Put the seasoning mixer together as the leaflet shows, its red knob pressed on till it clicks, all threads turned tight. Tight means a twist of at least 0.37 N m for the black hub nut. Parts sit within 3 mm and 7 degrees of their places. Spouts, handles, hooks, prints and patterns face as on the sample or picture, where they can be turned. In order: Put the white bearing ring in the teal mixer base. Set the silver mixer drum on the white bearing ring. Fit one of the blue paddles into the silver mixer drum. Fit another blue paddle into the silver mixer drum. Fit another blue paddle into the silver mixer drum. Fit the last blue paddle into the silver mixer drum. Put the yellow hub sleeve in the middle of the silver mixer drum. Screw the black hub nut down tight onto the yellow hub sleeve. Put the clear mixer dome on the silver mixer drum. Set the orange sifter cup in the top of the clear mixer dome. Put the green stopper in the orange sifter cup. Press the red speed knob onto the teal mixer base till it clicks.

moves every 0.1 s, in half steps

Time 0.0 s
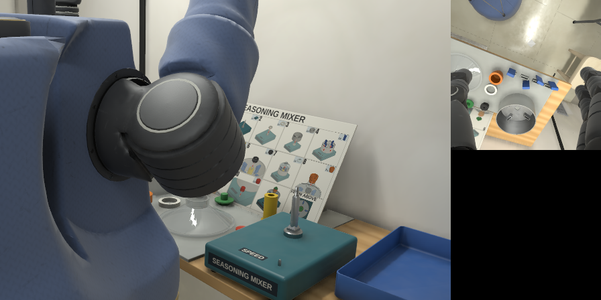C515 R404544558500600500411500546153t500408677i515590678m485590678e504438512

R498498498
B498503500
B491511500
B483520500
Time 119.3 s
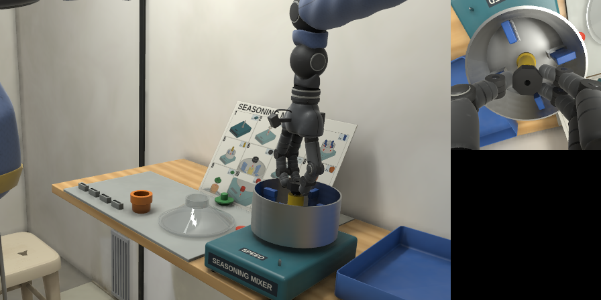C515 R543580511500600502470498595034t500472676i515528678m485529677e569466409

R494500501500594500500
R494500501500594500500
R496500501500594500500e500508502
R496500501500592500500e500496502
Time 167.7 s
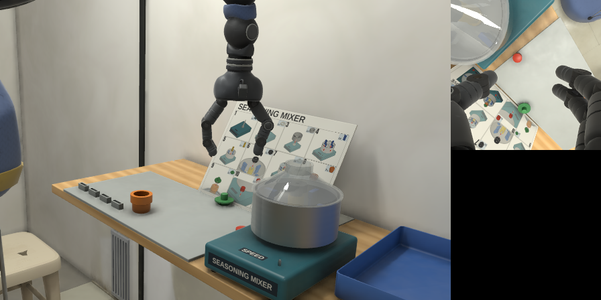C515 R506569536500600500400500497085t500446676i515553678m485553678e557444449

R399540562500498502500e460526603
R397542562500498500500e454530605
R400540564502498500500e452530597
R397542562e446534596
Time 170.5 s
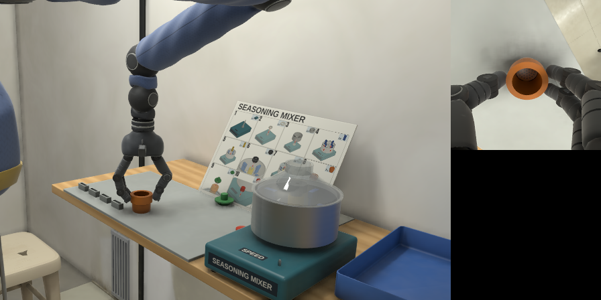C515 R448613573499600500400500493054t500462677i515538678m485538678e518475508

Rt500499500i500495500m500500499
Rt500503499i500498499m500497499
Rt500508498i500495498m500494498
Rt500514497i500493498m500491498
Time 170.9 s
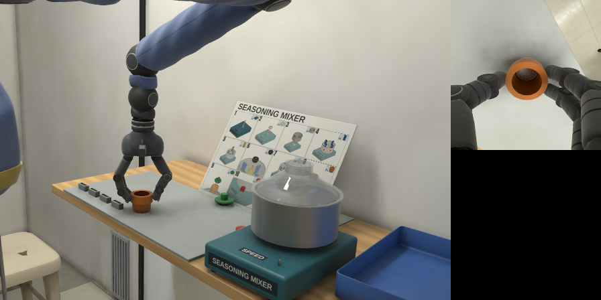C515 R448613573500600501400500493052t500462676i515536678m485537678e518475508

Ri500492498
Ri500491499m500491499
Rm500490499
R498494498
R498482498i500491498
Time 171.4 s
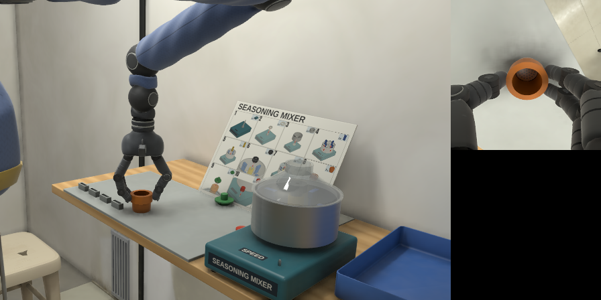C515 R448612573500600500400500493051t500463676i515536678m485537678e518475508

R505466495e505472495
R526446480e525458476
R549430464
R573428451
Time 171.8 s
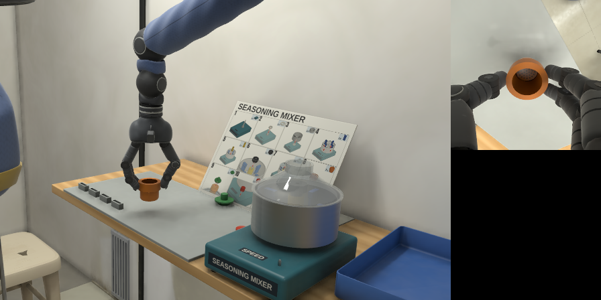C515 R456600568500600501400500493051t500463676i515536678m485537678e524466502

R587428441
R592434436e567454417
R591434438e564450412
R589434439498500498500
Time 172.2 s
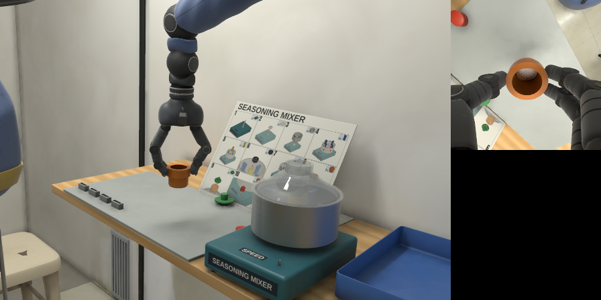C515 R477586554499600501400499493051t500463676i515536678m485537678e540455483

R591434438
R593432438e553460400
R593434438e547464399
R593434438e544470396
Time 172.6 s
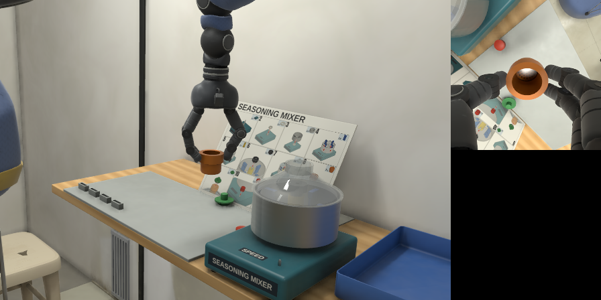C515 R497572541500600501400500493051t500463676i515536678m485537678e552446460

R591436438e538476397
R593434438e533476394
R593434438e529478393
R593432438e524482396
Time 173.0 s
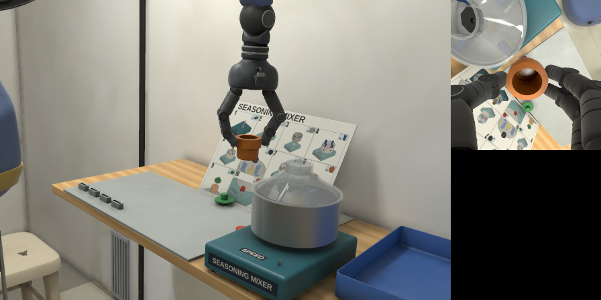C515 R518558527499600501400499493051t500463676i515536678m485537678e560440435

R589434439e519490403
R591442438e517496404
R588458443e514502415
R569488454
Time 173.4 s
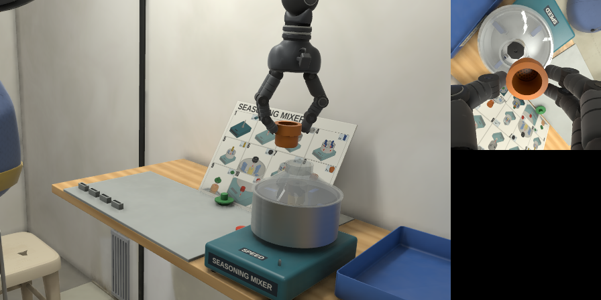C515 R538548514499600501400499493051t500463676i515536678m485537678e564439414

R548514469499500496500
R525528484
R507526494
R498514498
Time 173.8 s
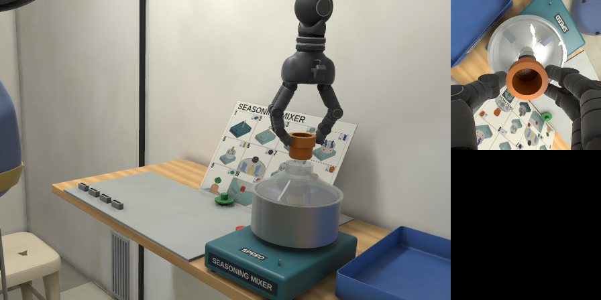C515 R543554511500600501400500493051t500463676i515536678m485537678e566443409

hold
hold
hold
hold
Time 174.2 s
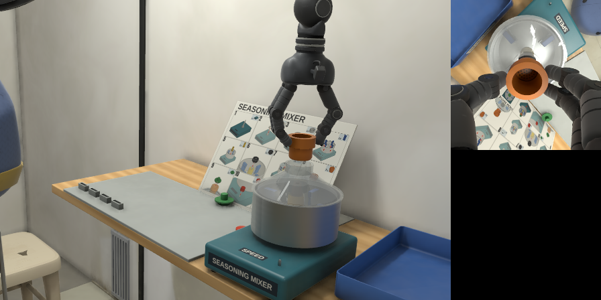C515 R543554511501600501400501493051t500463676i515536678m485537678e566443408

R496500501
R496504501
R496506499
R496508499
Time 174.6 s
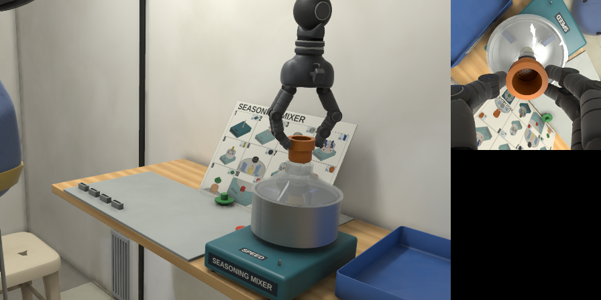C515 R543556511501600501400501493051t500463676i515536678m485537678e566444409

R496508499
R496506499
R498506498
R498506498
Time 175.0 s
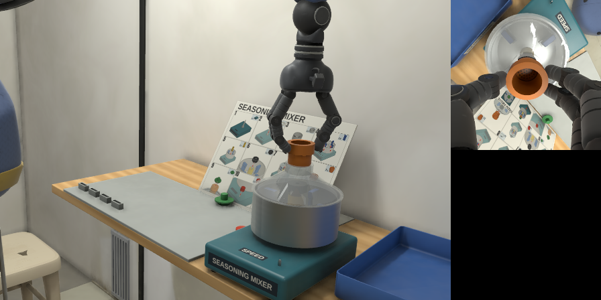C515 R543558511501600501400501493051t500463676i515536678m485537678e566445409

R496506499
R496506499
R498506498
R498506498e500500500
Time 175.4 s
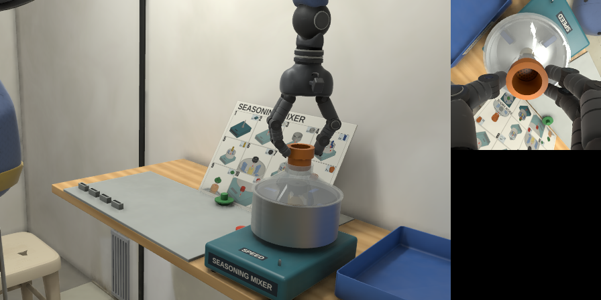C515 R543560511501600501400501493051t500463676i515536678m485537678e566446410

R498508498
R496506499
R496506499
R498506498
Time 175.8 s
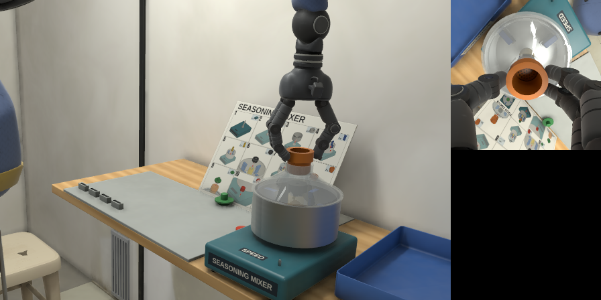C515 R543562511501600501400501493051t500463676i515536678m485537678e566446410

R498508498
R498508498
R496504499
hold
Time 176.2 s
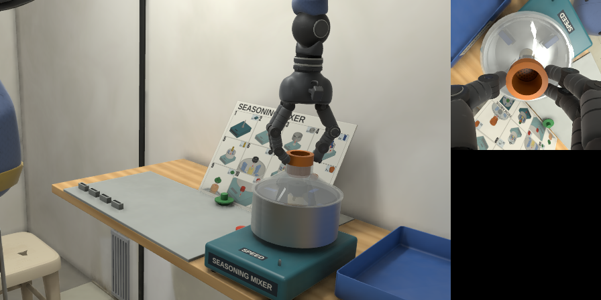C515 R543564511501600501400501493051t500463676i515536678m485537678e566447411

R498496498
hold
hold
hold
hold
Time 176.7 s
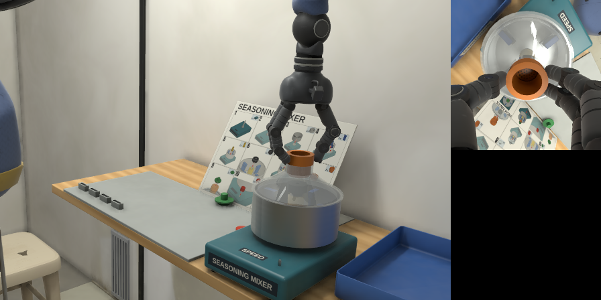C515 R543564511501600501400501493051t500463676i515536678m485537678e566447410

hold
R496498499t500506499i500496499m500495499
Rt500501500i500499500m500499500
Rt500499500i500501500m500502500
Rt500497500i500503500m500503500
Rt500497500i500504500m500504500
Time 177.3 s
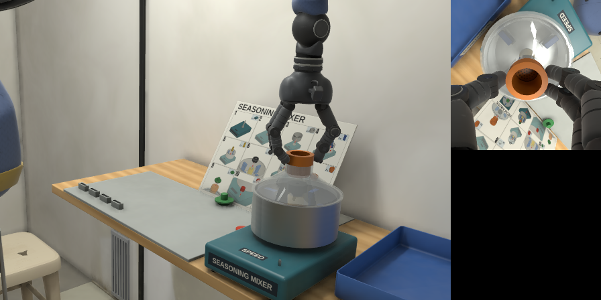C515 R543564511501600501400501493055t500461677i515537678m485539678e566447410

Rt500493500i500507500m500506500
hold
Rt500496500m500503500
hold
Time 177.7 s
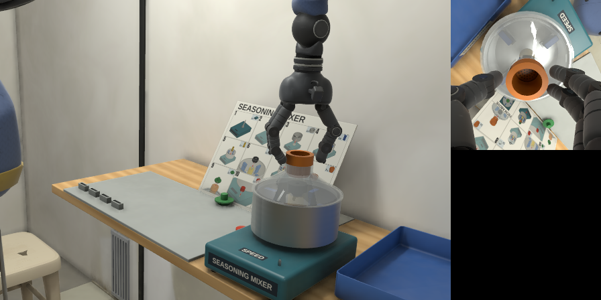C515 R543564511501600501400501493067t500454677i515544678m485544678e566447410

hold
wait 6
R498488498
R498474498
R492462508500502500500
